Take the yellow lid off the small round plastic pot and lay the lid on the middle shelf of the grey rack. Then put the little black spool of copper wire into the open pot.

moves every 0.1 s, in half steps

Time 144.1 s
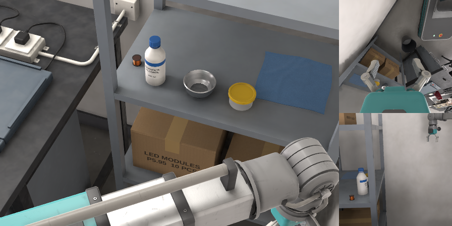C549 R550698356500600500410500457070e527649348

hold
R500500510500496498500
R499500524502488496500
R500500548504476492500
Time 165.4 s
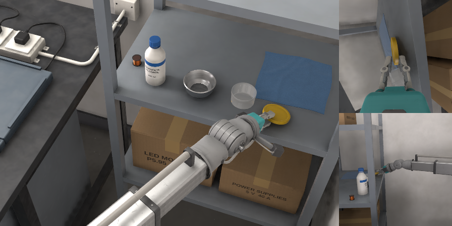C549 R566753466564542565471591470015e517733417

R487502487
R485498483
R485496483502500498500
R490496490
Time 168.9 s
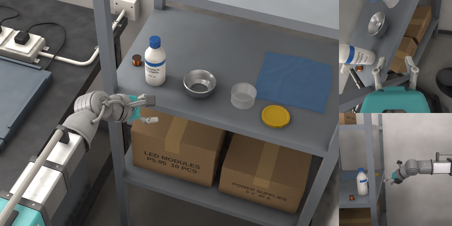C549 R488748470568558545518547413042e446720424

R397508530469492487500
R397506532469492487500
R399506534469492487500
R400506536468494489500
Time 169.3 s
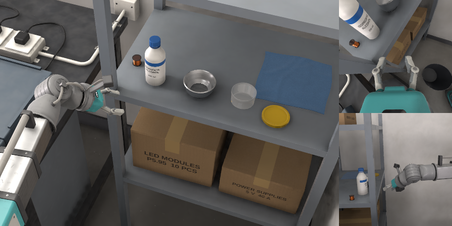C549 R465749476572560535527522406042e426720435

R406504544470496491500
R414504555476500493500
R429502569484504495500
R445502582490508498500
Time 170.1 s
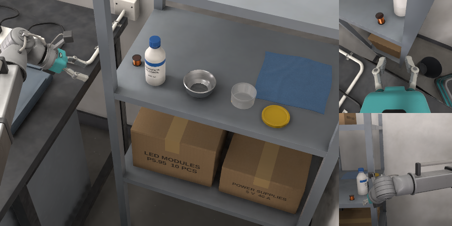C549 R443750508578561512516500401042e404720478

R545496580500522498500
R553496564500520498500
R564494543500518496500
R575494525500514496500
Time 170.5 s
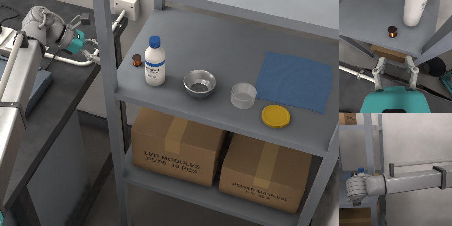C549 R455749523581559500500500400042e414720498

R576492511500510496500
R568494507500510496500
R552494504500508496500
R534496503
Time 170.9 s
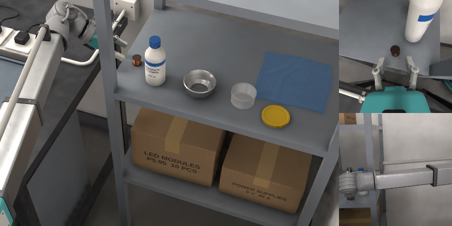C549 R469748525582557493492500400042e426720504

R516496501
hold
hold
R508504498502502502500
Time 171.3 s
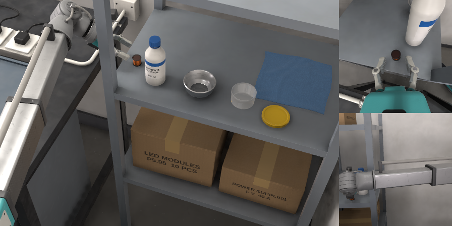C549 R471748525582557493492500400042e428720504

R518510499502502506500
R526514497502500510500
R528518497501500514500
R528518497499500514500
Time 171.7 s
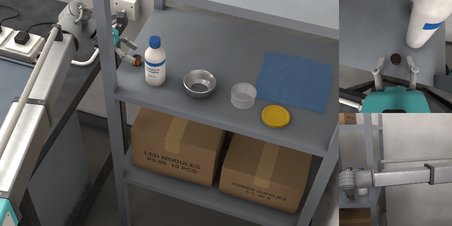C549 R477751524578563493491501400042e434720503

R520516499500500512500
R512512498502500510500
R510510498502500508500
hold
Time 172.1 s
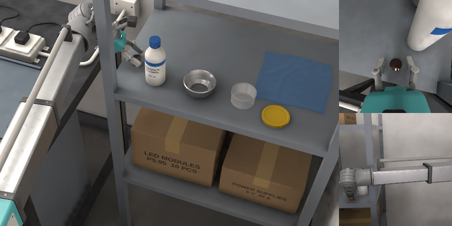C549 R480753524573568494491500400042e440720503

hold
hold
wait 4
R500500500500500500480
hold
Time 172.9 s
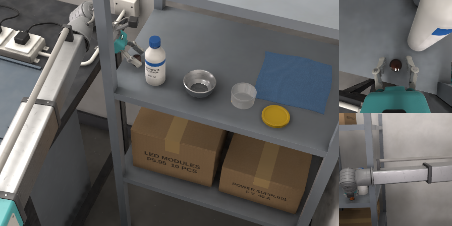C549 R480754524572569494491500400042e440720503

hold
hold
hold
R500498500500500500493
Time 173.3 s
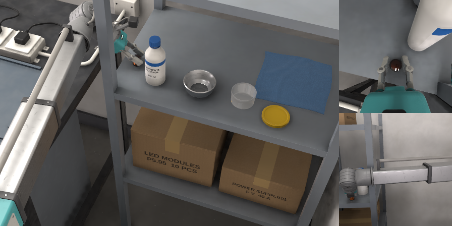C549 R480754524572569494491500400026e440720503

hold
hold
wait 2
R500494500
R500482500e500482500
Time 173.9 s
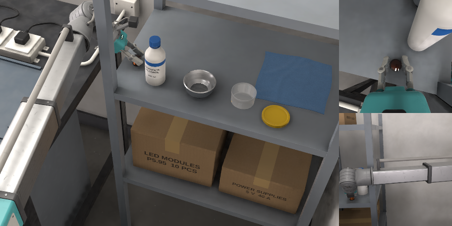C549 R480753524572569494491500400025e440720503

R500464500e498468500
R500452500e498458498
R500450500e498454498
R500458500e500458498
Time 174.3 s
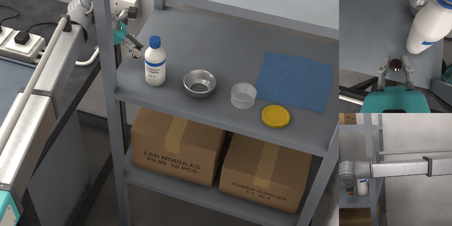C549 R480745524573569494491500400025e440711503

R500470500e500470498
hold
hold
hold
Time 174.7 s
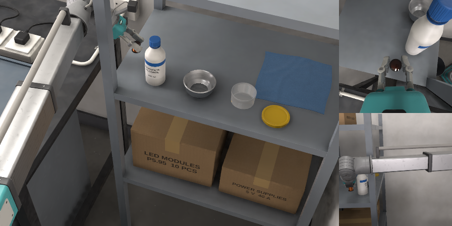C549 R480741524572569494491500400025e440707503

hold
R488498498500498498500
R474498497500496498500
R450500496500494500500
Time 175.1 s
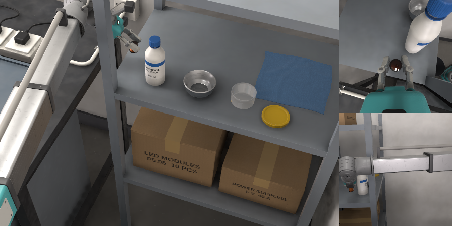C549 R477741524573568495493500400025e437707502

R430500497500494500500
R414498494500492500500
R412500488500490500500
R419502473500488502500
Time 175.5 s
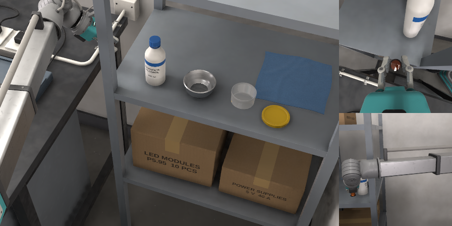C549 R460741522573568499499500400025e422707498

R430502455500486502500
R441504432500482504500
R451506418500480504500
R464506410500480506500
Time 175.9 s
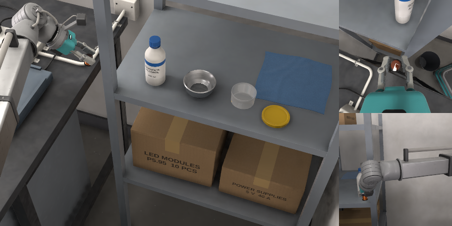C549 R447741509571570509512500401025e410707480

R478506407498480506500
R500506408498482506500
R524506411500482506500
R549506418500484504500
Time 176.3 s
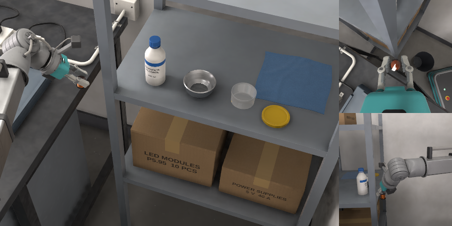C549 R446743489566573518526500403025e412707456

R567504427498486504500
R582504445498488502500
R594502460500488500500
R601500470500488500500
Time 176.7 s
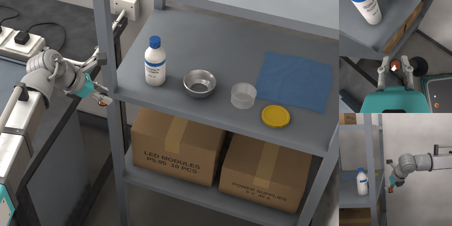C549 R463744476562574524536500407025e428707440

R605498476500488498500
R607496482500488498500
R606496490502490496500
R606496500502492496500
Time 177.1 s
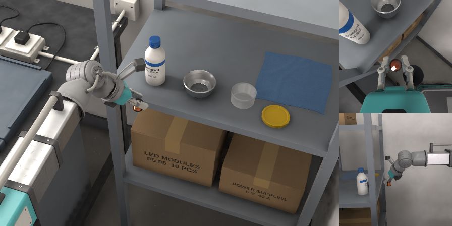C549 R486743472561574529544500410025e448707434

R608494506502492496500
R608494508502492494500
R608492508502492494500
R608494510502492496500
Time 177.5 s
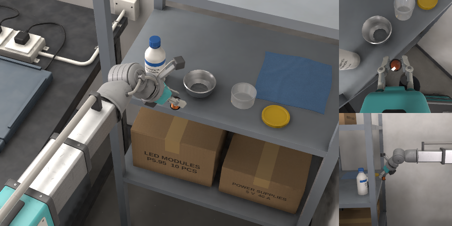C549 R510742473561571534549500413025e469707435

R604494512502492496500
R601496520502492496500
R595496528502492498500
R591500538500492500500
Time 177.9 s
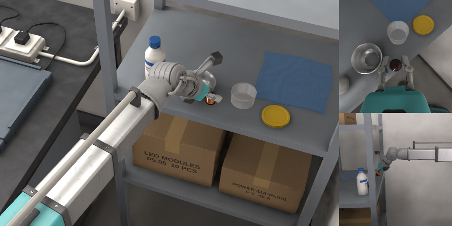C549 R533741478560570539555500416025e490707438

R584500541500492500500
R572500539500492500500
R559500532
R537500522500498500500
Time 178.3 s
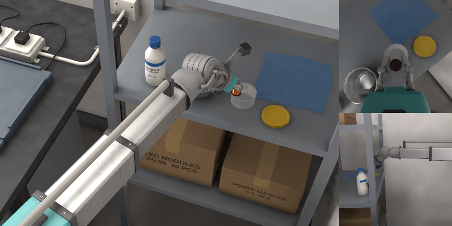C549 R549742486558570542559500419025e506707446

R521500513
hold
hold
hold
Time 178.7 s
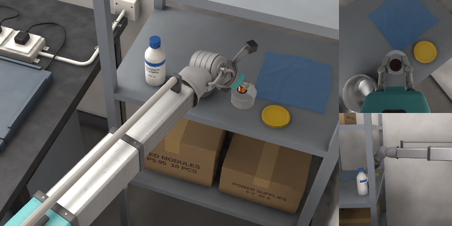C549 R552742488557570542559500419025e509707448

R502510502496500506500
R506522502489498516500
R508532502483500523500
R508534502479500527500
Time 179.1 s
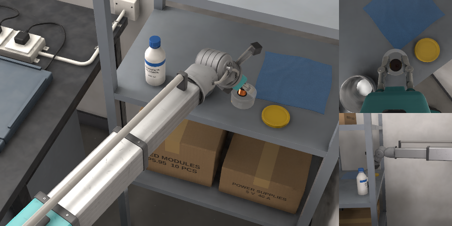C549 R553746488550578537559500420025e513708450

R506530502479500527500
R502524500483500523500
R500518500487500517500
R500512500489500514500
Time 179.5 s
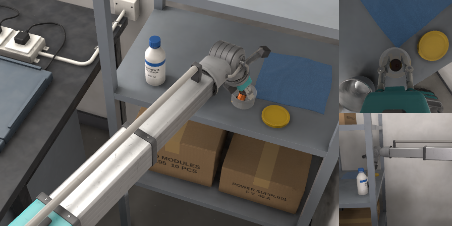C549 R553751488536589527560500420025e521707456

R502506500
hold
hold
hold
R500500500500500500514
